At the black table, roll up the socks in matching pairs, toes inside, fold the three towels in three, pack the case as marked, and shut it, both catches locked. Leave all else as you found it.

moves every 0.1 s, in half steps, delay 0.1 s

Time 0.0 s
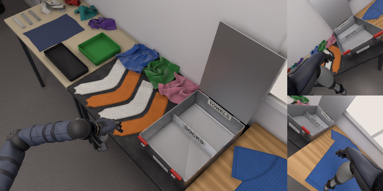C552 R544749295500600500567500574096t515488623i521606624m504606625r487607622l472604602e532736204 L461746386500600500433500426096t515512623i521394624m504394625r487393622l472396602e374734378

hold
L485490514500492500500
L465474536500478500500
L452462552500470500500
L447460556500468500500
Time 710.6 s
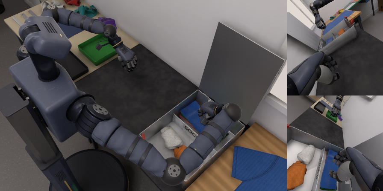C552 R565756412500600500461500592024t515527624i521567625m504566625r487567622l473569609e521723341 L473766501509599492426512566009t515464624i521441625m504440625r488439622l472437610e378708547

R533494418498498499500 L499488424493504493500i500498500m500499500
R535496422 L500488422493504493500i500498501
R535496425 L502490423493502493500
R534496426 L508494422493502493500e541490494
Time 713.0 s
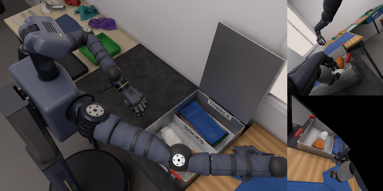C552 R589754360501600500460501592024t515527624i521567625m504566625r487567622l473569609e526712349 L489764427526593473436537567011t515466624i521440626m504440625r488439622l472437610e420730528

R491520506497500493500 L558528433517504517500e590460424
R490518508499500494500 L545524446516502511500e564484432
R490514510499500494500 L524520466510502507500e534518448
R489514512497500493500 L512518479507500505500e514532466
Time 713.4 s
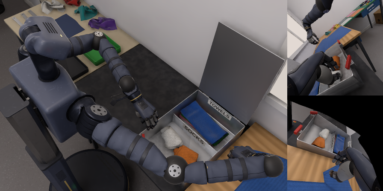C552 R588758361505600498460504591024t515527624i521567625m504566625r487567622l473569609e522716341 L500770415515597483435522573011t515466624i521440626m504440625r488439622l472437610e438724513

R486514512497500493500 L510520482507500505500e510538465
R491512506 L507520486505500503500e505536472
R497506500 L502520490e497534483
L501518496e492532490
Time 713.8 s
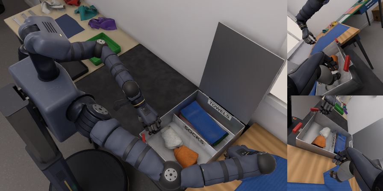C552 R586761363509600496460507591024t515527624i521567625m504566625r487567622l473569609e518717335 L501774411511598487435517574011t515466624i521440626m504440625r488439622l472437610e441731506

L500518497e492530490
L498512499e495520494
hold
L498500499
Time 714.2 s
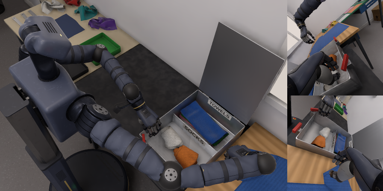C552 R586761363509600496460507591024t515527624i521567625m504566625r487567622l473569609e518717335 L501777411512598487435518574011t515466624i521440626m504440625r488439622l472437610e439737504

hold
hold
hold
R499498502 L499500502
R499498502 L499500502
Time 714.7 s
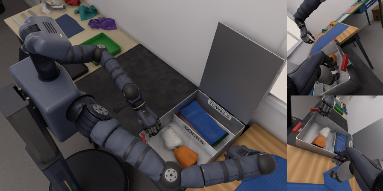C552 R586761363509600496460507591024t515527624i521567625m504566625r487567622l473569609e518717335 L501777411512598487435518574011t515466624i521440626m504440625r488439622l472437610e439737504

L499500502
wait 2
L496500499
L491500499
L491500499
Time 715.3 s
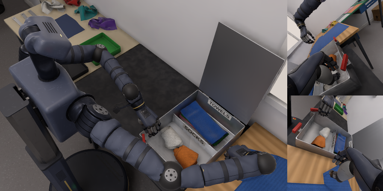C552 R586761363509600496460507591024t515527624i521567625m504566625r487567622l473569609e518717335 L501777411512598487435518574011t515466624i521440626m504440625r488439622l472437610e439737504

L491500499
L490500498
L490500498
L491500499
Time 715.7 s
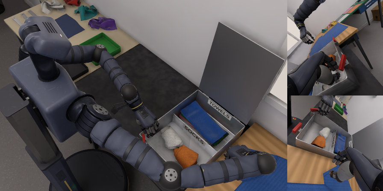C552 R586761363509600496460507591024t515527624i521567625m504566625r487567622l473569609e518717335 L499777410512598487435518574011t515466624i521440626m504440625r488439622l472437610e438738505

L492498501
L492498501
L492500501
L492500501
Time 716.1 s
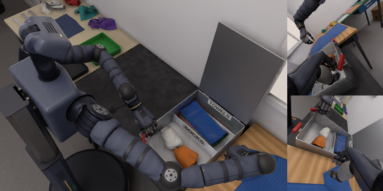C552 R586760363509600496460507591024t515527624i521567625m504566625r487567622l473569609e518717335 L497777410512598487435518574011t515466624i521440626m504440625r488439622l472437610e438738505

L490500500
L491500499
L491500499i500501499
L491500499
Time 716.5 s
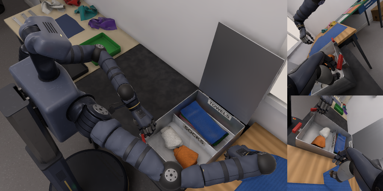C552 R586761363509600496460507591024t515527624i521567625m504566625r487567622l473569609e518717335 L496777410512598487435518574011t515466624i521439626m504440625r488439622l472437610e437739506

L490500498
L490498498
L490498498
hold
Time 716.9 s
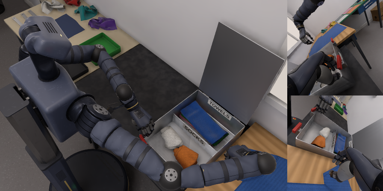C552 R586761363509600496460507591024t515527624i521567625m504566625r487567622l473569609e518717335 L494777410512598487435518574011t515466624i521440625m504440625r488439622l472437610e437739506

hold
hold
L496500499
L494500498
hold
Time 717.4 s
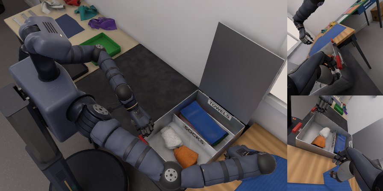C552 R586761363509600496460507591024t515527624i521567625m504566625r487567622l473569609e518717335 L493777410512598487435518574011t515466624i521440625m504440625r488439622l472437610e436740506

hold
hold
L501478508t500510500i501489500m500490500r500491500l501492500
L503454517500498500500t500515500i500484500m500487500r500488500l500488500
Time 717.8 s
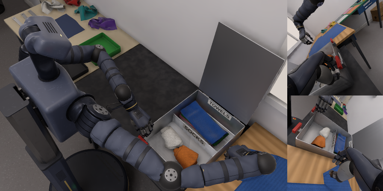C552 R586761363509600496460507591024t515527624i521567625m504566625r487567622l473569609e518717335 L493777410512598487435518574011t515466624i521440625m504440625r488439622l472437610e436740506

L496442531496488495500i500485500m500488500r500489500l500488499
L488444542490478490500i500494500r500494500
L497458549483474493500i500500501
L513470551481476496500i500502500
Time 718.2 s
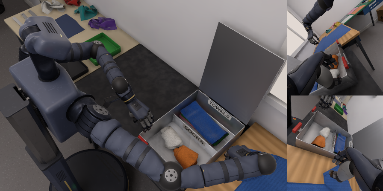C552 R586761363509600497460507591024t515527624i521567625m504566625r487567622l473569609e518717335 L492767415516597485429522567040t515480624i521424625m504426625r488426622l472424609e433737512

L525476549480478498500
L526476547480478498500
L526476547481476496500
L523476548482476497500
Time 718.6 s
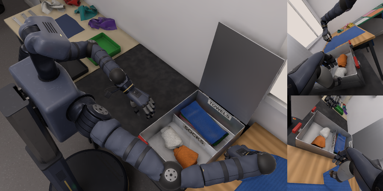C552 R586761363509600497460507591024t515527624i521567625m504566625r487567622l473569609e518717335 L496761426522594473420533550041t515481624i521426625m504425625r488425622l472423609e425742518

L523476548480478498500
L524476546480478498500e471512514
L526476547480478498500
L526474547480478498500
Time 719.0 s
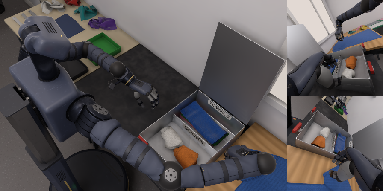C552 R586760363509600496460507591024t515527624i521567625m504566625r487567622l473569609e518717335 L501755435529589464414540530041t515481624i521426625m504425625r488425622l472423609e418746521

L523478548481476499500
L524478546482476497500
L524476546481478496500
L526476547480478498500
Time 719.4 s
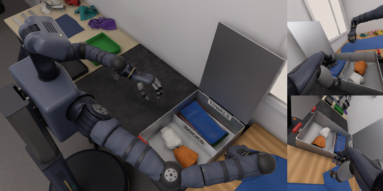C552 R586760363509600496460507591024t515527624i521567625m504566625r487567622l473569609e518717335 L507750445537583458411545509041t515481624i521426625m504425625r488425622l472423609e413749522

L537474548479480502500
L549472549478482504500
L553470549478484504500
L555472550478484504500e517486500
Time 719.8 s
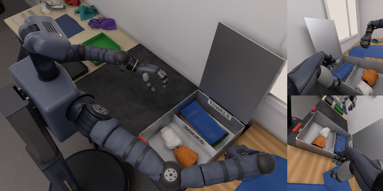C552 R586760363509600496460507591024t515527624i521567625m504566625r487567622l473569609e518717335 L515744455543576451411544489041t515481624i521426625m504425625r488425622l472423609e413751521

L555472550478484504500
L553472549477484506500
L553470549477484506500
L555472550478484504500
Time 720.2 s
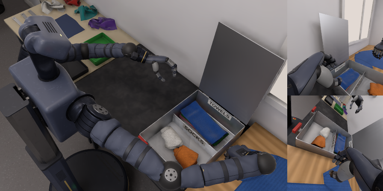C552 R586760363509600496460507591024t515527624i521567625m504566625r487567622l473569609e518717335 L527738466547568444412537472041t515481624i521426625m504425625r488425622l472423609e417748520

L555472550478486504500
L553474549478484504500
L556482542481478506500
L558490533484474509500
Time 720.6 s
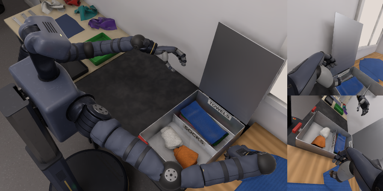C552 R586760363509600496460507591024t515527624i521567625m504566625r487567622l473569609e518717335 L539732476551560438414528457041t515481624i521426625m504425625r488425622l472423609e423744518

L558494528486472510500e539482471
L558498528486472510500e539476471
L559496531486472510500e539462479
L559496531486472510500e540448484
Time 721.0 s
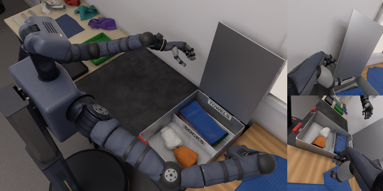C552 R586761363509600496460507591024t515527624i521567625m504566625r487567622l473569609e518717335 L551730483558557442423516439041t515481624i521426625m504425625r488425622l472423609e432740512

L557496530487472508500e538440487
L554496528487472508500e539436483
L535496517492482504500e524458487
L513496506
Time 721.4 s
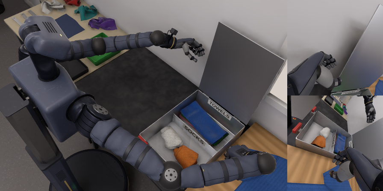C552 R586760363509600496460507591024t515527624i521567625m504566625r487567622l473569609e518717335 L564729490565555448436504423041t515481624i521426625m504425625r488425622l472423609e440728509

hold
hold
hold
hold
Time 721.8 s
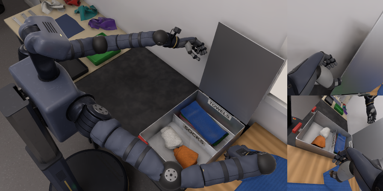C552 R586760363509600496460507591024t515527624i521567625m504566625r487567622l473569609e518717335 L566729491567555449438503422041t515481624i521426625m504425625r488425622l472423609e441726508

hold
hold
L498500499
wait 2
L500500500
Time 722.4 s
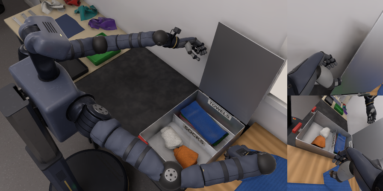C552 R586760363509600496460507591024t515527624i521567625m504566625r487567622l473569609e518717335 L566729491567555449438503422041t515481624i521426625m504425625r488425622l472423609e441726508

L503500495
L512500486e513482492
L518500478e513470492
L520498475e518466488
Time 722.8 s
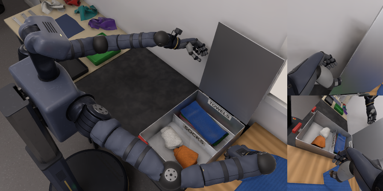C552 R586760363509600496460507591024t515527624i521567625m504566625r487567622l473569609e518717335 L567729489567555449438503422041t515481624i521426625m504425625r488425622l472423609e442725507

L520500478e516470484
L520500478e518470481
L519498477e516470480
L519498477e519470477
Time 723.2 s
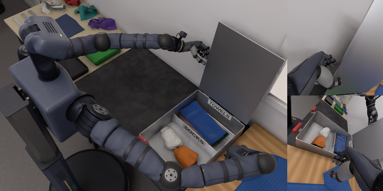C552 R586761363509600496460507591024t515527624i521567625m504566625r487567622l473569609e518717335 L572729484567555449438503422041t515481624i521426625m504425625r488425622l472423609e446718504

L515498481e515478479
hold
hold
hold
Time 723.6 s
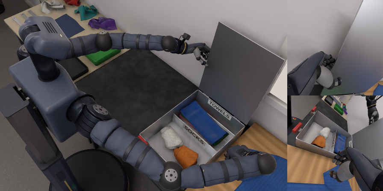C552 R586761363509600496460507591024t515527624i521567625m504566625r487567622l473569609e518717335 L575729481567555449438503422041t515481624i521426625m504425625r488425622l472423609e448714500

hold
hold
Lt500492500i500508500m500508500r500509500l500510500
Lt500489500i500511500m500511500r500512500l500513500
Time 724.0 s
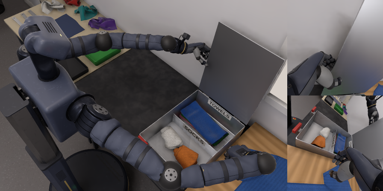C552 R586760363509600496460507591024t515527624i521567625m504566625r487567622l473569609e518717335 L575729481567555449438503422040t515481624i521426625m504426625r488426622l472423609e448714500

Lt500489500i500511500m500511500r500507500l500506500
Lt500498500i500505500m500505500r500505500l501504500
Lt500498500i500502500m500503500
Lt500502500m500499500l500502500
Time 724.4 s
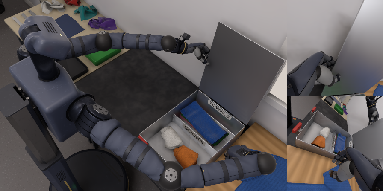C552 R586760363509600496460507591024t515527624i521567625m504566625r487567622l473569609e518717335 L575729481567555449438503422018t515471624i521438625m504437625r488436622l473434609e448714500

Lt500496499i500503499m500501499
Lt500498500i500501500m500501500
Lt500497500i500502500m500501500
Lt501492498i500504499m500502500
Lt500500501i500499500m500500501
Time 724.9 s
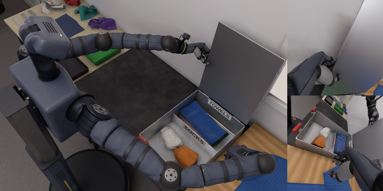C552 R586761363509600496460507591024t515527624i521567625m504566625r487567622l473569609e518717335 L575729481567555449438503422015t515469624i521439625m504438625r488438622l472435609e448714500

Lm500499500
Lm500499500
hold
hold
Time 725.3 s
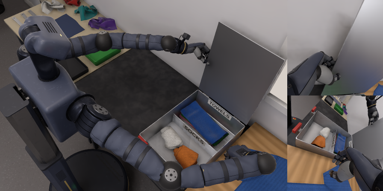C552 R586761363509600496460507591024t515527624i521567625m504566625r487567622l473569609e518717335 L575729481567555449438503422015t515469625i521439625m504438625r488438622l472435609e448714500

hold
L485500487507504493500e488500524
L471500472513510485500e474504545
L461498468511512484500e474502548
L460492467509514487500e473498542
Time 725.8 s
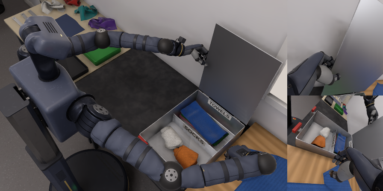C552 R586761363509600496460507591024t515527624i521567625m504566625r487567622l473569609e518717335 L571729477568553450435512425016t515469625i521437625m504437625r488437622l472435609e446714505

L462488467509516487500e479500534
L464490468508516489500m500501500e478500531
L461494465508516489500i500502500e477506530
L456496465512516486500i500501500e475514529
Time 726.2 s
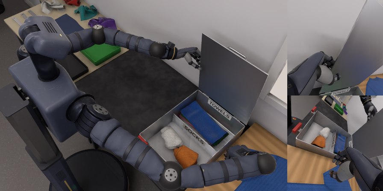C552 R586761363509600496460507591024t515527624i521567625m504566625r487567622l473569609e518717335 L563727470567550446429523433016t515469625i521438625m504438625r488438622l472435609e441714512

L454498461512518486500e478518524
L454498461514518488500e478520521
L453502460514518488500
L453508460515518489500
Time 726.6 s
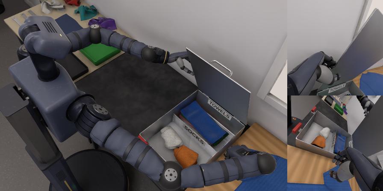C552 R586760363509600496460507591024t515527624i521567625m504566625r487567622l473569609e518717335 L553726462565550443425536445015t515469625i521439625m504438625r488438622l472435609e436717518

L454512458515518489500
L457510463514516490500t500498499
L472508478509510494500
L490502493t500497499
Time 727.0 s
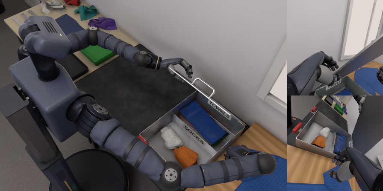C552 R586761363509600496460507591024t515527624i521567625m504566625r487567622l473569609e518716335 L544729453562551440422547459017t515470625i521439625m504438625r488438622l472435609e432723520

hold
Lt500496499
L497500498500502500500
L480510484508508496500t501496499e495496507
L462520467515512493500e490508508
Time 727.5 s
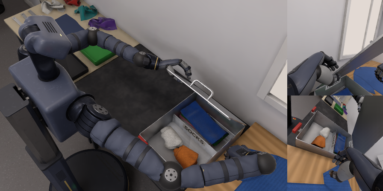C552 R586761363509600496460507591024t515527624i521567625m504566625r487567622l473569609e518716335 L543729452562551440422548461015t514469624i521439625m504438625r488438622l472435609e431723521

L454526458518516491500t501498500e488516506
L454528458518516491500
L459528464517514493500
L467526470516510494500
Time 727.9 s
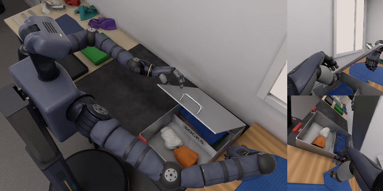C552 R586760363509600496460507591024t515527624i521567625m504566625r487567622l473569609e518717335 L533735444558556441422557476014t515468624i521439625m504438625r488438622l472435609e429726522

L471528472515510496500
L471528472515510496500
L471528472515510496500
L471530472515510496500e500500500
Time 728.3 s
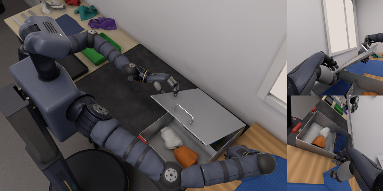C552 R586761363509600496460507591024t515527624i521567625m504566625r487567622l473569609e518717335 L527741438557560444423562489014t515468624i521439625m504438625r488438622l472435609e428729522

L471536472515510496500
L469542471518510495500
L468546468519510497500
L470546469521510495500t501499500
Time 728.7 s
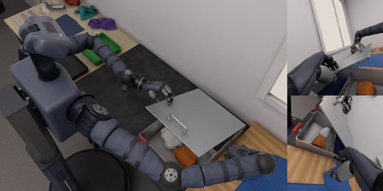C552 R586761363509600496460507591024t515527624i521567625m504566625r487567622l473569609e518717335 L521750432555565447424565502014t515468624i521439625m504438625r488438622l472435609e427731522

L471546472517508493500
L474544475514504490500e492536487
L474544477514504488500e490540486
L476544478514504488500t502496499e488540486
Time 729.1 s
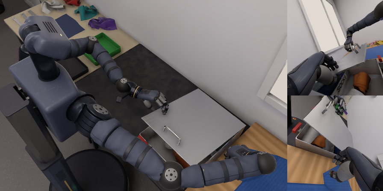C552 R586760363509600496460507591024t515527624i521567625m504566625r487567622l473569609e518717335 L515760427557568453429569514017t514470625i521438625m504437626r488438622l472435609e426737519

L481540482511502491500
L486532485507502493500t502495499
L486530488507502493500m500502499
L486528488507502493500
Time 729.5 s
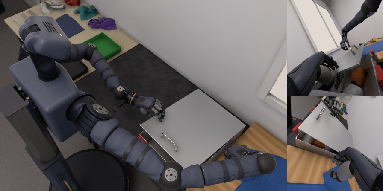C552 R586761364509600496460507591024t515527624i521567625m504566625r487567622l473569609e518717335 L512768424561567457435573520018t514470625i521438626m504437626r488438622l472435609e423746517

L491518492505502496500t503494499i499501500
Lm501503499
hold
Lt503493499
L498500499
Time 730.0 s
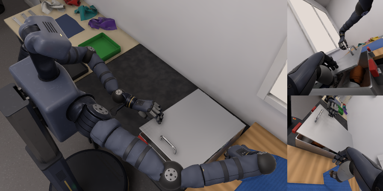C552 R586761364509600496460507591024t515527624i521567625m504566625r487567622l473569609e518717335 L511772422563566459437574523017t515470625i520438626m504437625r488438622l472435609e421750515

L496508495503500500500i501501499
L493518493505500496500m500504499
L490524490505502496500t502493498e496512492
L490522490507502497500e497508493
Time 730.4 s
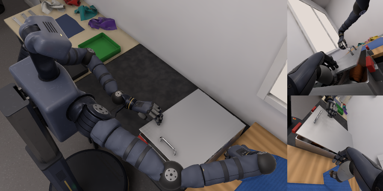C552 R586761364509600496460507591024t515527624i521567625m504566625r487567622l473569609e518717335 L510774422564565460439575525017t515469625i521438625m504437626r488438622l472435609e420752514

L491512496t503493498m500505498e496504499
L489504505t502495499i499500500m500504499r500503500l500503500e494500505
L490500510t501494499i500502500m500503499r500505500l500505500e494494513
L491500513t500492498i500503499m500503499e494494513
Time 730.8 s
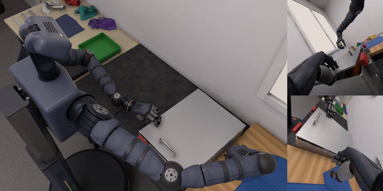C552 R586761363509600496460507591024t515527624i521567625m504566625r487567622l473569609e518717335 L508777422565565461440575528015t516468624i521438625m504438626r488439622l472437609e418754514

L494500513500500500500e493496510
L495502511t499496499i500501500r500502499
L493502510t499498499i500499500m500501499
L492502511
